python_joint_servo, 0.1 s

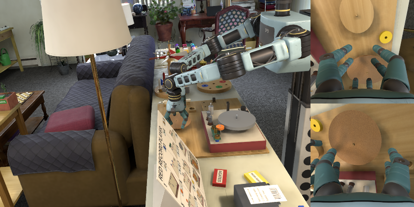R joints 65 15 -79 68 -110 76 -29, 531 -26 91, 3 16 -99, -17 -97 -16, 112, tips 19 -66 131, 19 66 131, -19 66 131, -19 -66 131. L joints 81 17 -107 61 -88 69 35, 554 110 81, 0 1 -100, 98 -18 0, 45, tips 18 31 131, 19 -30 131, -19 -31 131, -19 30 131. Torso joints 753. Base. Camera 570 1354 772, 6 -91 -42, -100 -2 -10
right.servo_j([1.128, 0.265, -1.381, 1.185, -1.913, 1.328, -0.506])
right.gripper.move(0.112)
right.move_thumb(0.019, -0.066, 0.131)
right.move_index(0.019, 0.066, 0.131)
right.move_middle(-0.019, 0.066, 0.131)
right.move_ring(-0.019, -0.066, 0.131)
left.servo_j([1.416, 0.291, -1.876, 1.063, -1.537, 1.198, 0.611])
left.gripper.move(0.045)
left.move_thumb(0.018, 0.031, 0.131)
left.move_index(0.019, -0.030, 0.131)
left.move_middle(-0.019, -0.031, 0.131)
left.move_ring(-0.019, 0.030, 0.131)
torso.move(0.753)
base.move(0.000, 0.000, 0.000)

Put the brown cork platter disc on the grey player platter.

right.servo_j([1.128, 0.282, -1.383, 1.223, -1.919, 1.332, -0.484])
left.servo_j([1.427, 0.310, -1.880, 1.107, -1.545, 1.195, 0.636])
left.move_ring(-0.019, 0.031, 0.131)
base.move(0.017, 0.000, 0.002)
